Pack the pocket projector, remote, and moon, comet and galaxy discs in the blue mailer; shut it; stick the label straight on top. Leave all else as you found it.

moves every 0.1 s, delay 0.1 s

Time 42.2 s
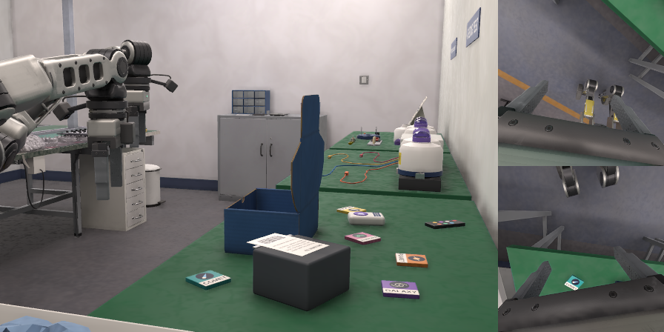C509 R440547487500600500495500600110e414504421 L434536581500600500505500400110e375494622

hold
R497500500 L500500501500500499500
R491499499 L501499502500500496500
R481497497 L502497505500500493500e496510509
R472496496 L503495507501500490500e493513512
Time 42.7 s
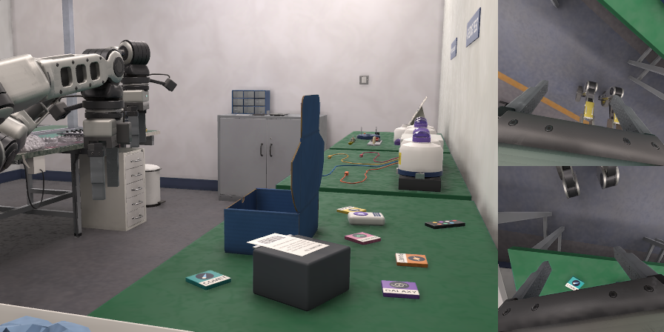C509 R437547487500600500495500600110e414504420 L434536582504600500505500400110e374495622

R472496496 L503496507501500490500e492512511
R479497497 L502497505500500492500e493509508
R489498498 L502498503500500495500e496506505
hold
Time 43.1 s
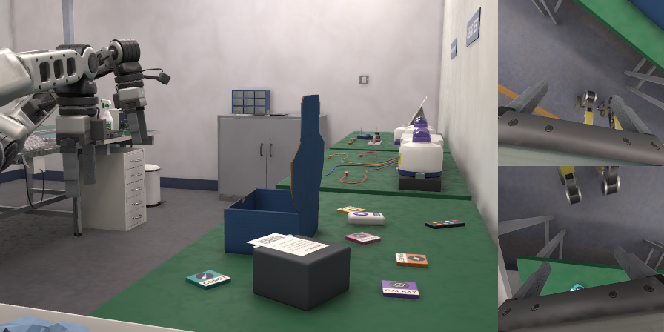C509 R427545485501600500495500600110e411503416 L435534585516599501505500400110e372500627

R499500500
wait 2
B500500503
B501500512
B503500524
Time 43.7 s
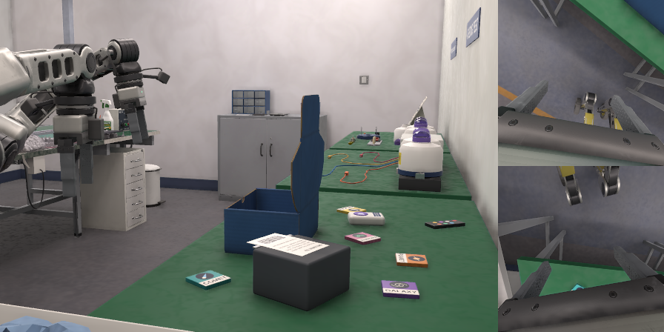C509 R427545486500600500494500600110e410502416 L435534585517598501506500400110e371500627

L499500501 B504500536
B506500546
L499500501 B507500556
R500500501 B507501564
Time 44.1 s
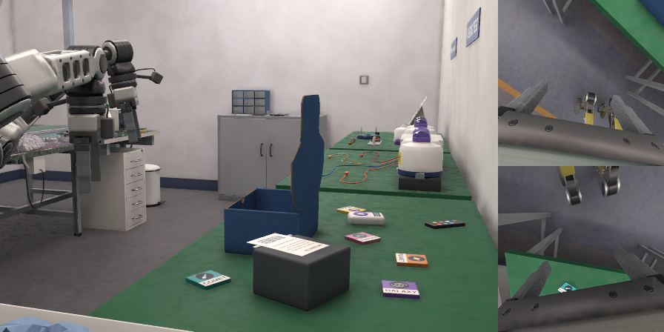C509 R430545494500600500485500599110e421502424 L428534594517598503515500401110e361500630

B508501570
B509501575
L500500500 B509500578
B509500580
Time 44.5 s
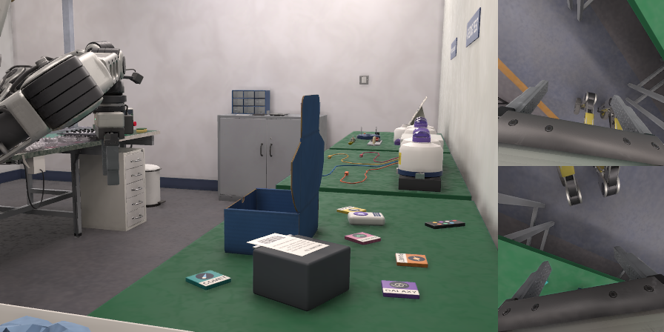C509 R435545513500600500465500594110e440502442 L413534611516598506535500406110e339500632

R500500500 B509501579
B508501576
B508501571
B507500565
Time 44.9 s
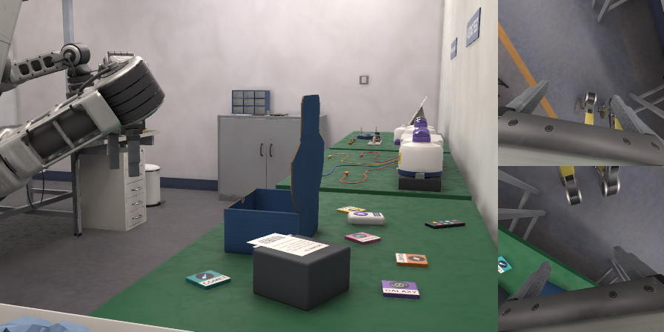C509 R435546536500600500444500583110e457502468 L391534625514598510556500417110e315501629

B507500557
B505500547
L501500500 B504500537
R500500499 B503500526
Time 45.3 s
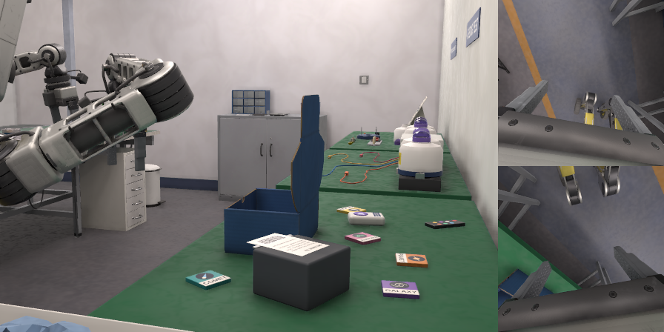C509 R432545552500600500431500572110e465502489 L373534632513598512569500428110e297501623

B502500514
R501500499 L501500500 B503500502
B510500490
B521500478
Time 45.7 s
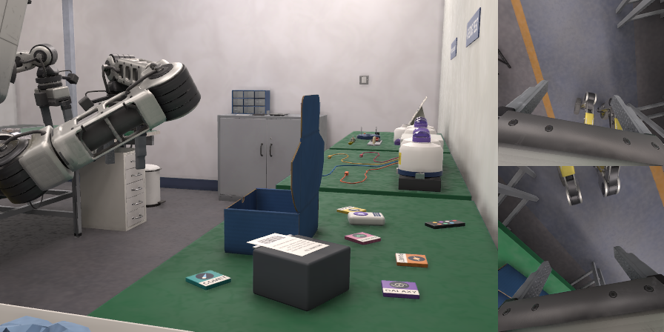C509 R431545556500600500427500569110e467503495 L369534634512598513573500431110e293500621

L502501501 B533499467
B543498457
L502500500 B552498448
B558497441
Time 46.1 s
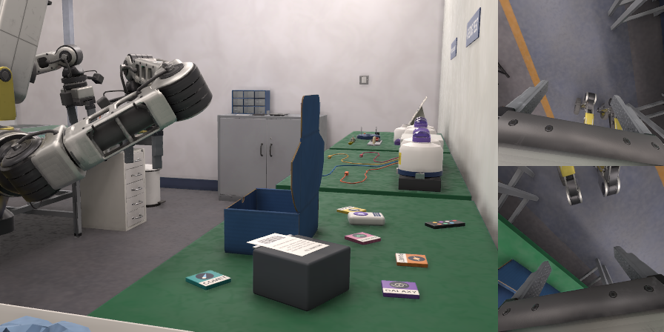C509 R443545557500600500434500575110e474503493 L388534641513598512566500425110e312500634

B563497437
R500500499 B567496433
R500500499 B568496431
B568495432
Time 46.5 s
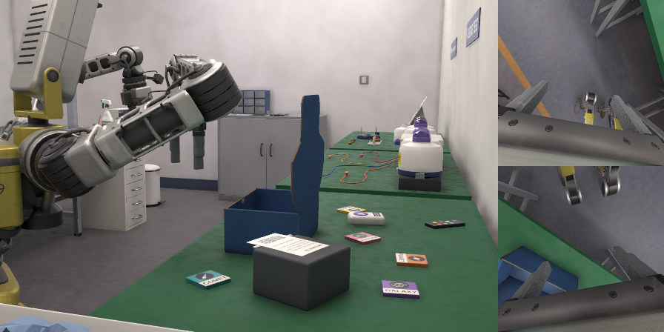C509 R469545557500600500449500586110e487503489 L431534649515598509551500414110e355500657

B565496435
B560496439
B553497445
B546498453
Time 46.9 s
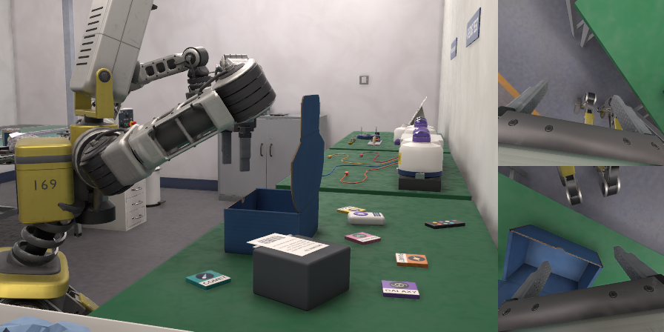C509 R497546552500600500466500594110e501503481 L477534650516599506534500406110e404500672

B537499463
B526499474
B515500485
R499499501 L498499500 B505500492
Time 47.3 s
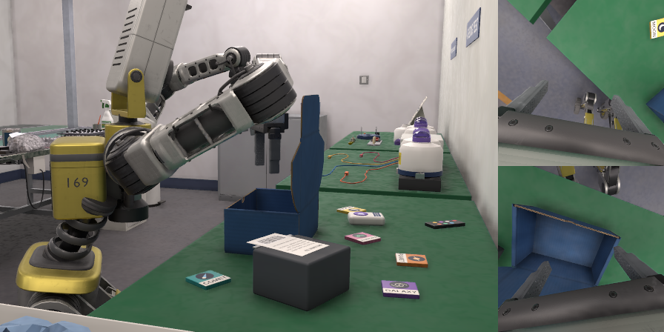C509 R512546546500600500477500597110e508503475 L504534646516599504523500403110e433500676

L498500501 B500500488
B499500476
B500500460
R501501499 L501500499 B501500447
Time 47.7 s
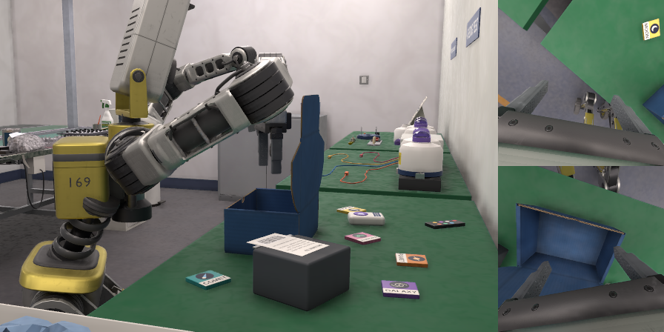C509 R513545543500600500482500598110e506503472 L508534643517598503518500402110e439500676

B501500437
R500500499 L501500499 B500500430
B500500426
B500500425
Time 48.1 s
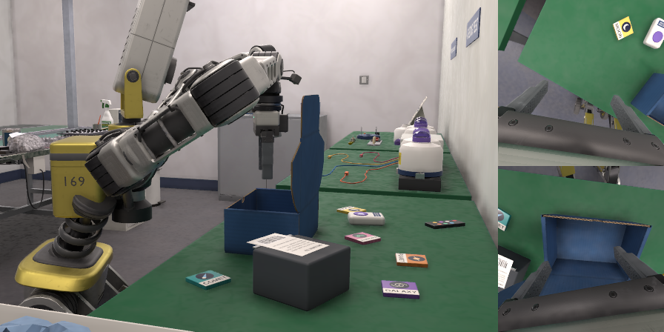C509 R509546527500600500499500600110e490503459 L523534626517599500501500400110e461500672

B500500428
B500500435
B500500444
B500500455
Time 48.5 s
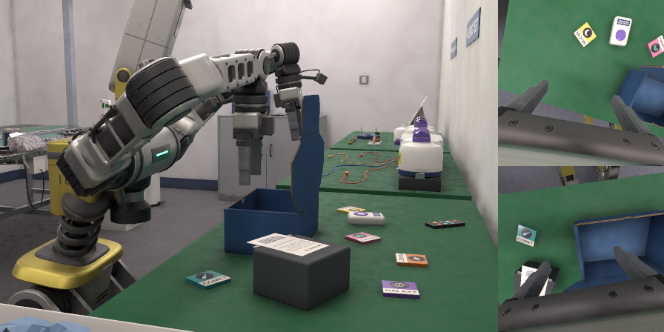C509 R501545510500600500520500598110e468503448 L535534604517599497479500402110e485500662

B500500469
B500500484
R500500501 L500500502
hold
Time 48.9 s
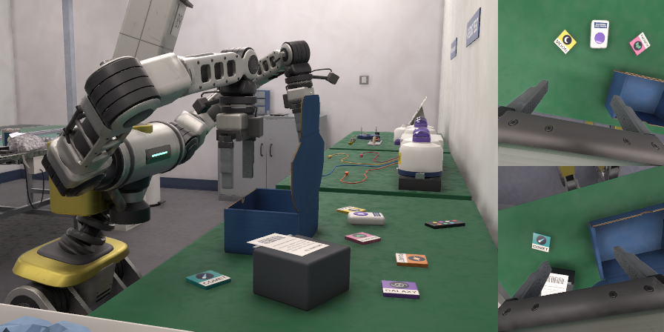C509 R496545503500600500530500595110e457503444 L539534593516599495470500405110e495500655

hold
hold
L500501501500500500474
L499504506500500501500
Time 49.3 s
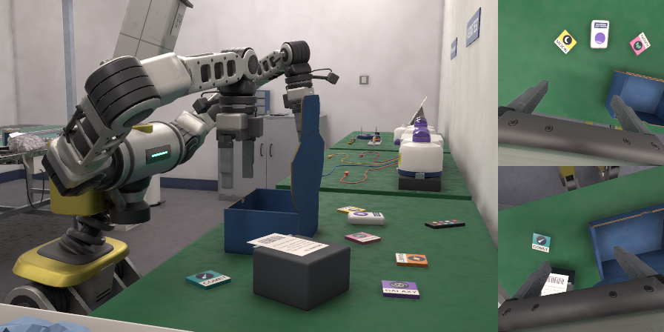C509 R496545503500600500530500595110e457503444 L539534593517598495470500405110e495500655

L498508514500499502500
L495515526501498503500
L494523536501497505500
L498531540501496508500e494535521
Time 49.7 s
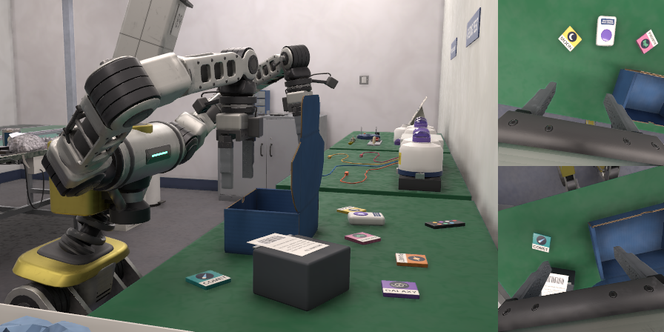C509 R496545503500600500530500595110e457503444 L538538599514599495471500404084e493505660

L504535534501495509500
L516534510502495509500
L527529485503495509500
L532522468503496508500
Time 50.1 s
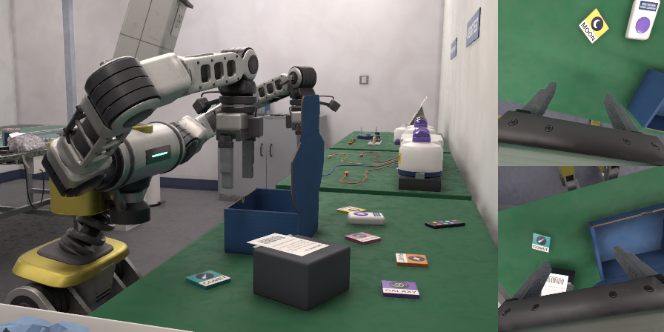C509 R496545503500600500530500595110e457503444 L540551612502600497478498403084e493515665

L533517462502496507500
L533515459501497506500e535484452
L533514457501497505500
L532514457501497505500
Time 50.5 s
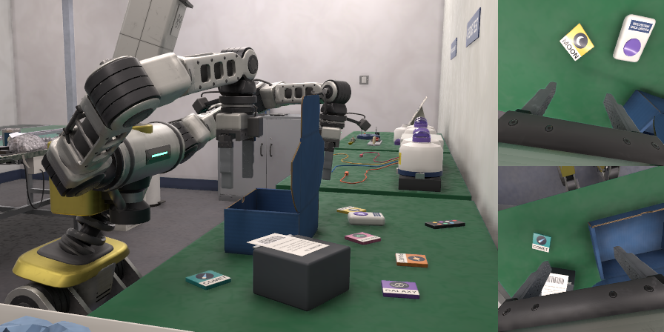C509 R496545503500600500530500595110e457503444 L554560597491600501483499401084e508508647

L532514458501497505500
L531515460501497505500
L528515464501497505500
L518515475
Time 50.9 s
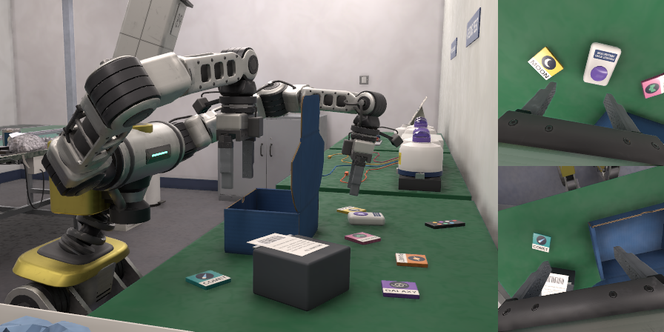C509 R496545503500600500530500595110e457502444 L568566580482598502488500401084e521510624

L509513487500499501500
L503507496
hold
L500500499
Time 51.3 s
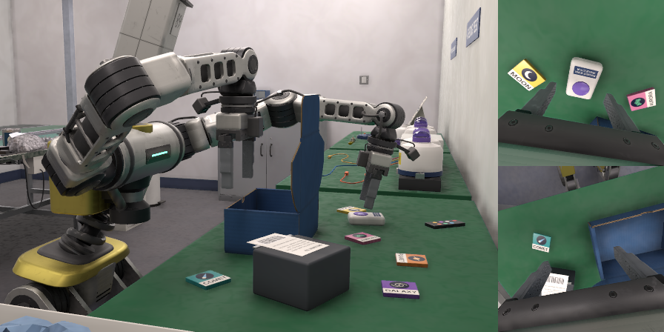C509 R496545503500600500530500595110e457502444 L573571573479598502490500401084e525515612

hold
hold
L500505499
L500511499
L500516499
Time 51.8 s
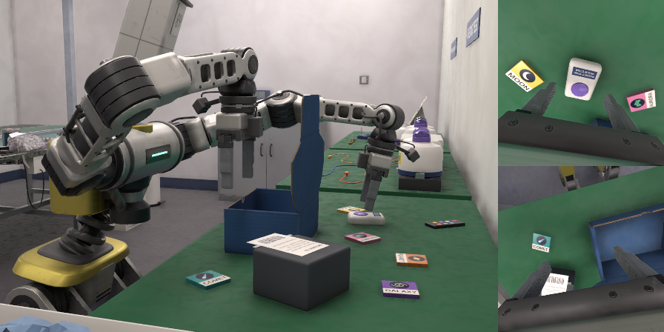C509 R496545503500600500530500595110e457503444 L573573573479598502490500401084e525515613

L500516500
L500515500
L500512500e500502500
L500507500
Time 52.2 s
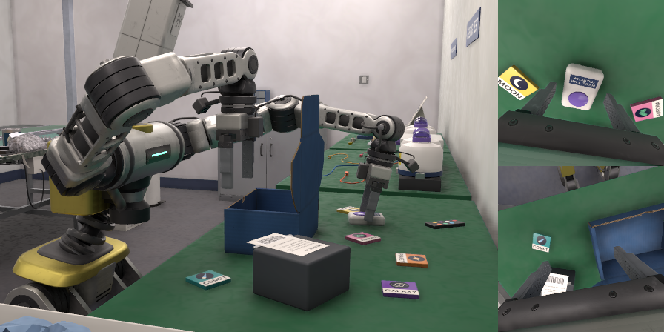C509 R496545503500600500530500595110e457503444 L573579573479598502490500401084e526518613

hold
hold
L500500500500500500471
hold
hold
